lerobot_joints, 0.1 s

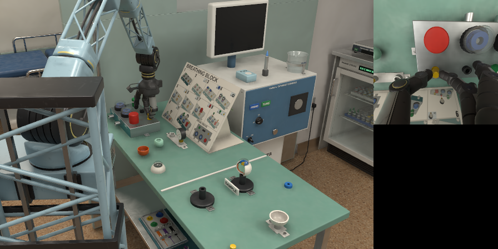R joints 16 49 1 93 2 35 -42, 772 -191 82, 6 2 -100, 91 41 6, 12, tips 0 -19 175, 30 95 176, 0 16 177, -30 97 176. Torso joints 618. Base. Camera -779 -287 790, 89 -4 -45, -5 -100 0
{"j1.pos": 16.2, "j2.pos": 48.8, "j3.pos": 0.8, "j4.pos": 93.1, "j5.pos": 2.0, "j6.pos": 35.2, "j7.pos": -41.7, "grip.pos": 8, "thumb_x.pos": 0.0, "thumb_y.pos": -18.6, "thumb_z.pos": 175.2, "index_x.pos": 30.3, "index_y.pos": 95.3, "index_z.pos": 176.3, "middle_x.pos": 0.0, "middle_y.pos": 16.5, "middle_z.pos": 177.3, "ring_x.pos": -30.3, "ring_y.pos": 97.2, "ring_z.pos": 175.7, "t1.pos": 617.6, "forward.pos": 0.0, "left.pos": 0.0, "turn_left.pos": 0.0}

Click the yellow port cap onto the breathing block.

{"j1.pos": 16.3, "j2.pos": 49.0, "j3.pos": 0.8, "j4.pos": 93.0, "j5.pos": 2.0, "j6.pos": 35.0, "j7.pos": -41.8, "grip.pos": 0, "thumb_x.pos": 0.0, "thumb_y.pos": -6.5, "thumb_z.pos": 170.2, "index_x.pos": 30.3, "index_y.pos": 95.2, "index_z.pos": 176.4, "middle_x.pos": 0.0, "middle_y.pos": -2.7, "middle_z.pos": 169.0, "ring_x.pos": -30.3, "ring_y.pos": 96.8, "ring_z.pos": 175.9, "t1.pos": 617.6, "forward.pos": 0.0, "left.pos": 0.0, "turn_left.pos": 0.0}
